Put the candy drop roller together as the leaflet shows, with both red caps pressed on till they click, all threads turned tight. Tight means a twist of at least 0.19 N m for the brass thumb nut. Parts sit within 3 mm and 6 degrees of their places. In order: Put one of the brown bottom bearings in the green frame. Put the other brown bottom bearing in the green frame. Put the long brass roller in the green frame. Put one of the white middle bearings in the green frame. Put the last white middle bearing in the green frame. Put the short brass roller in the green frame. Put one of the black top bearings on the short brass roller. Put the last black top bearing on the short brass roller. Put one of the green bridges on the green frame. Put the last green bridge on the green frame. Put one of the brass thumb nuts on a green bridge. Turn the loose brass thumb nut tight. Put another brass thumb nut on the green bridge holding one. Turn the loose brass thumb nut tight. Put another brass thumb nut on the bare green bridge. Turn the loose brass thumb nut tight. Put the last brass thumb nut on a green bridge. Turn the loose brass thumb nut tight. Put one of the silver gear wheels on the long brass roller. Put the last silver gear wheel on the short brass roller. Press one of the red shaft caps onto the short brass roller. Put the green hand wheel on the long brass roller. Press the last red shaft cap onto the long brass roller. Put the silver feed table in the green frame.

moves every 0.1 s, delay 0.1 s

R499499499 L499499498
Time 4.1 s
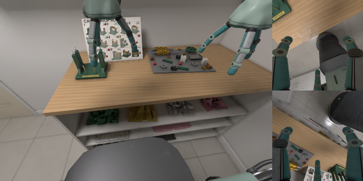C544 R573542333500600500402500482142t500418647i571541647m429541647e612491274 L478537336500600500599500517142t500582647i571459647m429459647e424497294 E490544

hold
hold
R499498498
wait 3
L499499499
hold
Rt500501500i499500500m501500500
R499497499t500509500i492496500m508496500
R499494499t500512500i490494500m510494500
R499493499t500511500i491494500m509494500
Rt500508499i491495499m509495499
Rt500506500i491495500m509495500
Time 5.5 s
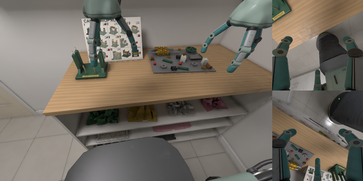C544 R573541333500600500402500482125t500430647i561535647m439535647e612491274 L478537336500600500599500517142t500582647i571459647m429459647e424497294 E490544

Rt500505500i491495500m509495500
Rt500506500i490494500m510494500
Rt500507500i490494500m510494500
Rt500508500i490494500m510494500
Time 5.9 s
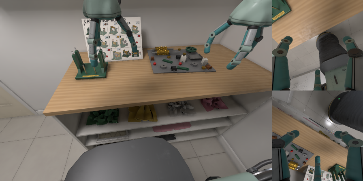C544 R573540333500600500402500482104t500437647i550529647m450529647e611491274 L478537336500600500599500517142t500582647i571459647m429459647e424497294 E490544

Rt500508500i490494500m510494500
R499497497t500508500i490494500m510494500
R498497497t500508500i490494500m510494500
Rt500508500i489494500m511494500
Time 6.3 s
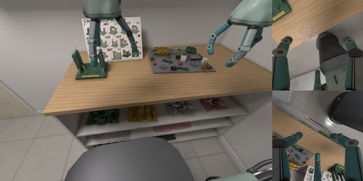C544 R573540333500600500402500482078t500447647i538522647m462522647e611491274 L478537336500600500599500517142t500582647i571459647m429459647e424497294 E490544

Rt500511500i489494500m511494500
Rt500512500i495497500m505497500
Rt500512500i495497500m505497500
Rt500512500
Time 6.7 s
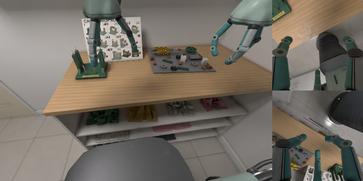C544 R573540333500600500402500482053t500459647i527516647m473516647e611491274 L478537336500600500599500517142t500582647i571459647m429459647e424497294 E490544

Rt500503499i494496498m506496498
Rt500511496i483490493m517490493
Rt500503499i496498499m504498499
R499495498t500511497i490495496m510495496e499497502 L499495498e501498501
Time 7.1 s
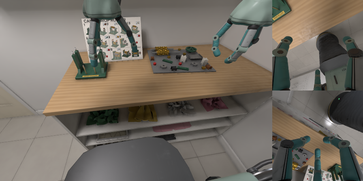C544 R573540333500600500402500482035t500470646i520511645m480511645e611491274 L478537336500600500599500517142t500582647i571459647m429459647e424497294 E490544

R499489498t500499502i509505503m491505503e499491502 L499489498e501492501
R499481498e499483502 L499481498e501484501
R499473499e498476502 L499474499e502476501
R499467499e497471502 L499468499e504471500
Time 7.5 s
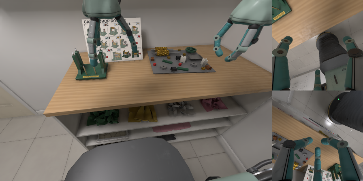C544 R573539332500600500402500482034t500474646i521512646m479512646e611489274 L478536335500600500599500517142t500582647i571459647m429459647e424495293 E490544

R499466499e497470502 L499466499e504470500
R499468499e498471502 L499468498e503471500
R499470498e498472502 L499471498e502473501
R499471498e498472502 L499472498e502474501
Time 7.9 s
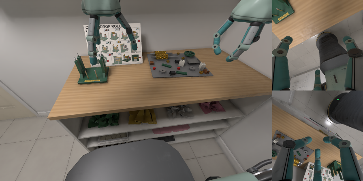C544 R573538333500600500402500482038t500473646i523513646m477513646e611490274 L478535336500600500599500517142t500582647i571459647m429459647e425496293 E490544

R499473498e499473502 L499473499e501475502
R499471499e499472503 L499471498e502473501
R500471499e499472503 L499471498e501473502
R500470499e499472503 L499470498e501472501
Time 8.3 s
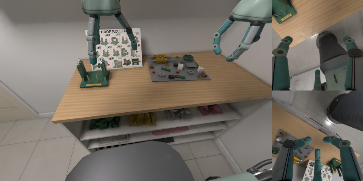C544 R573538332500600500402500482038t500473646i523513646m477513646e611490273 L478535336500600500599500517142t500582647i571459647m429459647e425496293 E490544

R499470498e499472503 L499471498e501473502
R499470498e499472503 L499471499e502473501
R499472498e499473503 L499472499e501474502
R499474498e500473503 L499474499e501475502
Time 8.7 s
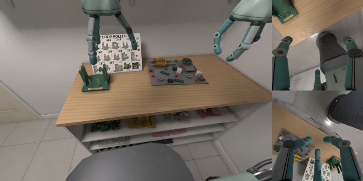C544 R573538332500600500402500482038t500473646i523513646m477513646e611489273 L478535336500600500599500517142t500582647i571459647m429459647e425494293 E490544

R499478498e502475504 L499478498e499477504
R499484499e501482504 L499484498e498483504
R499491499
R499496499
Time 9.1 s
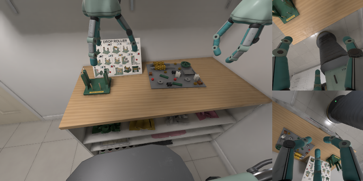C544 R573540332500600500402500483038t500473646i524513646m476513646e611490274 L478537335500600500599500517142t500582647i571459647m429459647e424496293 E490544

hold
hold
hold
hold
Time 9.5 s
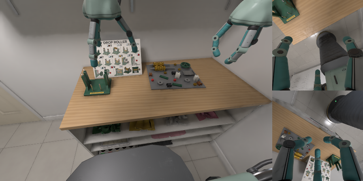C544 R573540332500600500402500482038t500473646i524513646m476513646e611491274 L478537335500600500599500517142t500582647i571459647m429459647e424497293 E490544

hold
B500499503
B500498509
B500497517
B500496525
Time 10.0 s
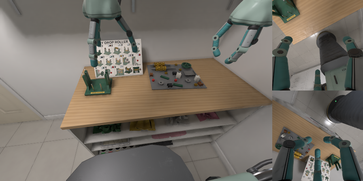C544 R573540332500600500402500482038t500473646i524513646m476513646e611491274 L478537336500600500599500517142t500582647i571459647m429459647e424497294 E490544

B500494532
B500492539
B500491546
B500490553
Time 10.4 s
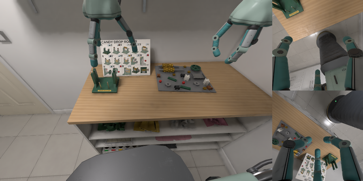C544 R573540332500600500402500482038t500473646i524513646m476513646e612491272 L478537336500600500599500517142t500582647i571459647m429459647e425497295 E490544

B500489560
B500487565
B500486571
B500485575
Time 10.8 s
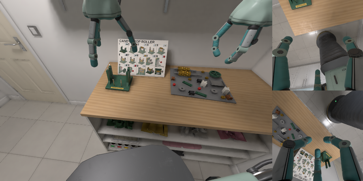C544 R573540332500600500402500482038t500473646i524513646m476513646e612491271 L478537336500600500599500517142t500582647i571459647m429459647e425497295 E490544

B500485580
B500484583
B500483587
B500483589
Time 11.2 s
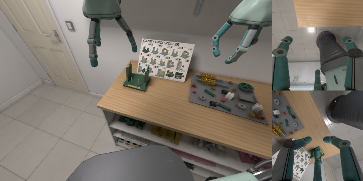C544 R573540332500600500402500482038t500473646i524513646m476513646e611491274 L478537336500600500599500517142t500582647i571459647m429459647e424497294 E490544

B501483591
B501482592
B501482593
B500482593
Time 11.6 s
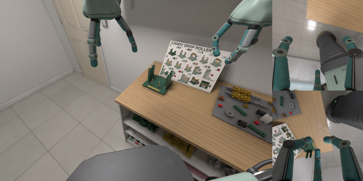C544 R573540332500600500402500482038t500473646i524513646m476513646e612491270 L478537336500600500599500517142t500582647i571459647m429459647e425497296 E490544

B500482592
B500482591
B501483588
B501484586
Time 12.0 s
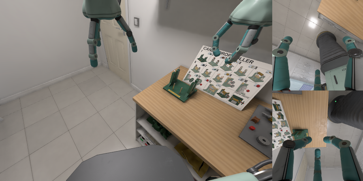C544 R573540332500600500402500482038t500473646i524513646m476513646e612491270 L478537335500600500599500517142t500582647i571459647m429459647e425497296 E490544

B500484582
B500485579
B500486574
B500487569
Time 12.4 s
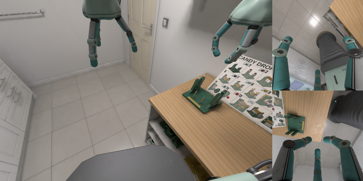C544 R573540332500600500402500482038t500473646i524513646m476513646e612490271 L478537335500600500599500517142t500582647i571459647m429459647e425497295 E490544

B500487564
B500489558
B500490551
B500492544
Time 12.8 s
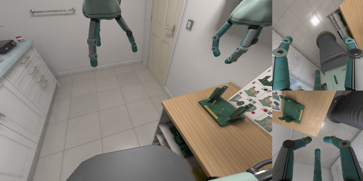C544 R573540332500600500402500482038t500473646i524513646m476513646e612490272 L478537335500600500599500517142t500582647i571459647m429459647e424497295 E490544

B500492538
B500494531
B500495523
B500497515
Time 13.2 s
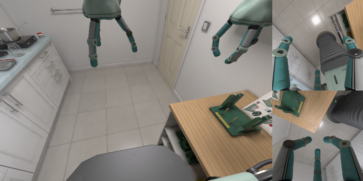C544 R573540332500600500402500482038t500473646i524513646m476513646e612490273 L478537335500600500599500517142t500582647i571459647m429459647e424497294 E490544

hold
hold
hold
E496500
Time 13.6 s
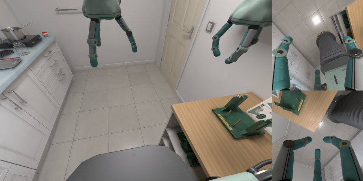C544 R573540332500600500402500482038t500473646i524513646m476513646e611491274 L478537335500600500599500517142t500582647i571459647m429459647e424497293 E490544

E478499
E449498
E414497
E382496
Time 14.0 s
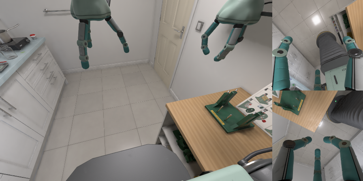C544 R557540342500600500405500468038t500473646i524513646m476513646e604491290 L462537331500600500595500532142t500582647i571459647m429459647e415497281 E482544

E358495
E344495
E342495
E353495
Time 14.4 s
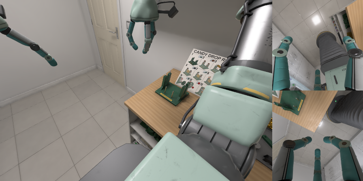C543 R495540356500600500433500426038t500473646i524513646m476513646e562491333 L418537300500600500567500574142t500582647i571459647m429459647e401497234 E452543

E375496
E407497
hold
hold
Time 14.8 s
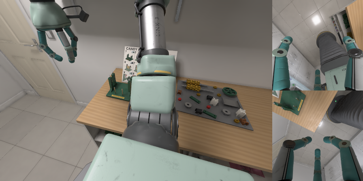C542 R435541338500600500477500403038t500473646i524513646m476513646e504491350 L395538252500600500523500597142t500582647i571459647m429459647e412497185 E423542

hold
hold
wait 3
R506501501500499500500
R512505504500498500500
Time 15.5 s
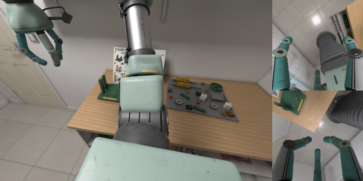C542 R429541334500600500483500401038t500473646i524513646m476513646e498491350 L394538245500600500518500598142t500582647i571459647m429459647e415497180 E420542

R524512510500496500500
R536518515500494500500
R548523521500492500500
R555527525500491500500
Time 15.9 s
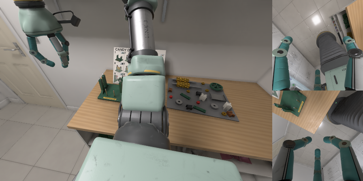C542 R435544337500600500486500401038t500473646i524513646m476513646e503495354 L394538245501600500518500598142t500582647i571459647m429459647e415497181 E420542

R558530526501491500500
R558531526501491500500
R556530525501491499500e548549517
R554528524501490499500
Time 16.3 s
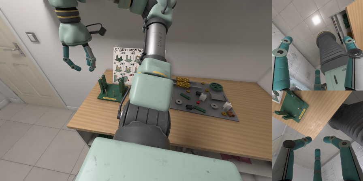C542 R452554345499600500496500400038t500473646i524513646m476513646e520508362 L394538245500600500518500598142t500582647i571459647m429459647e415497180 E420542

R552528523501490499500
R553528523501491499500
R555529524500491499500
R558529525500491499500
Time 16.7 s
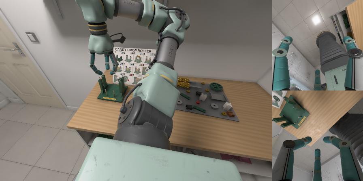C542 R469563354499600500507500400038t500473646i524513646m476513646e537522363 L393538245501600500518500598142t500582647i571459647m429459647e415497180 E420542

R559530526500491499500
R560531526501490499500
R559531527501490499500
R559531527501490500500
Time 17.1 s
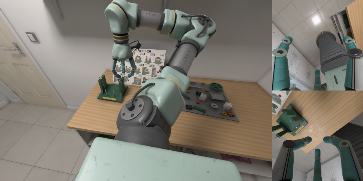C542 R487573362500600499517499401038t500473646i524513646m476513646e556525354 L393538245500600500518500598142t500582647i571459647m429459647e414498180 E420542

R559531527501491500500
R559531527501490500500
R559531527501490499500e529510472
R559530527501490499500
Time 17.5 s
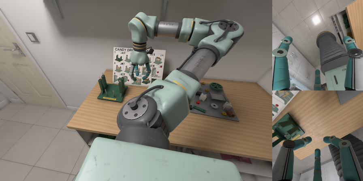C542 R505584372499600500528500404038t500473646i524513646m476513646e570527342 L393538245500600500518500598142t500582647i571459647m429459647e414498180 E420542

R559531526500490499500
R559531526500490500500
R559531526500490500500
R559530527501490500500e512515489
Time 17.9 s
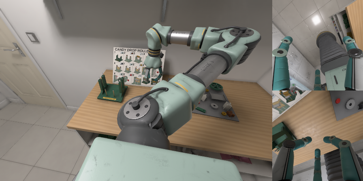C542 R526596382500600499540499408038t500473646i524513646m476513646e578531333 L393538245500600500518500598142t500582647i571459647m429459647e414498181 E420542

R559530527501490500500
R559531527501490499500
R559531527501491499500
R559531526501490499500
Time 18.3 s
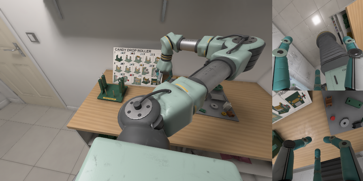C542 R542605390499600499549500413038t500473646i524513646m476513646e580535332 L393538245500600500518500598142t500582647i571459647m429459647e414498180 E420542

R555529525501491500500
R549525521501492500500e499520508
R538519517501494500500
R527513511501495499500
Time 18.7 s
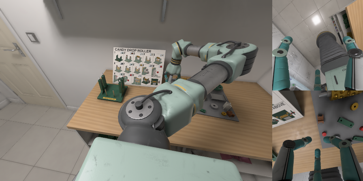C542 R562616399499600500558500419038t500473646i524513646m476513646e580542333 L393538245500600500518500598142t500582647i571459647m429459647e414498180 E420542

R516507506
R508503503
R504500500
hold
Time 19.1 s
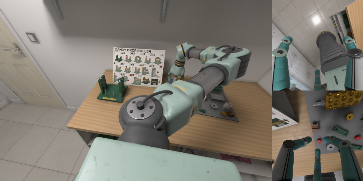C542 R567619402500600500561500421038t500473646i524513646m476513646e580544334 L393538245500600500518500598142t500582647i571459647m429459647e414498180 E420542

hold
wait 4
R500498499
R499498500
hold
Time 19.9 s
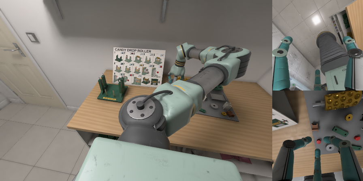C542 R567619402500600500561500421038t500473646i524513646m476513646e580544334 L393538245500600500518500598142t500582647i571459647m429459647e414498180 E420542

hold
hold
hold
R499509499497499501500
R497519500494498503500
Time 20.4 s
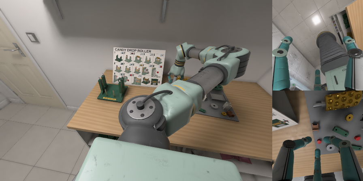C542 R567619402500600500561500421038t500473646i524513646m476513646e580544335 L393538245500600500518500598142t500582647i571459647m429459647e414498180 E420542

R495531501491497504500
R495535503490496504500
R496534502492497503500
R498530501495498502500
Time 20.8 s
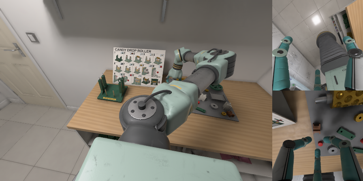C542 R565629403496599491564495423038t500473646i524513646m476513646e576548340 L393538245500600500518500598142t500582647i571459647m429459647e414498180 E420542

R499525499e493523509
R500521498e496519506
R500514498e498514502
R501507499500500500500
